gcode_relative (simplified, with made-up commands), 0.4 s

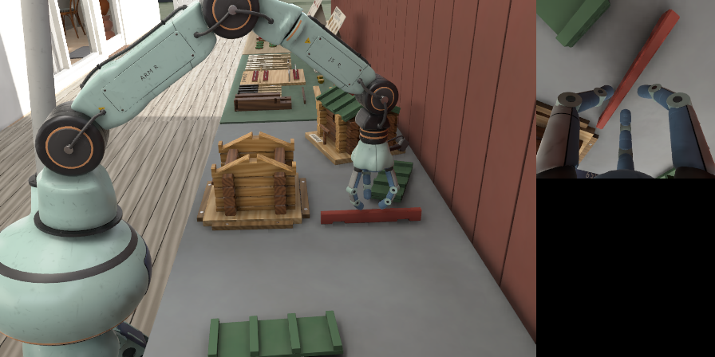R 561 -120 59, 0 1 -100, -40 -92 -1, 40, tips 0 -28 146, 24 14 147, -24 14 147. Base. Camera -27 -947 604, 34 83 -43, 92 -40 -5

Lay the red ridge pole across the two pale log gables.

G91 G1 X1.5 Y-2.3 Z-29.6 A0.0 B0.0 C0.0 S29.2
M100 (thumb) 0.0 5.0 0.0
M100 (index) -4.8 -2.8 -0.1
M100 (middle) 4.9 -2.9 0.0
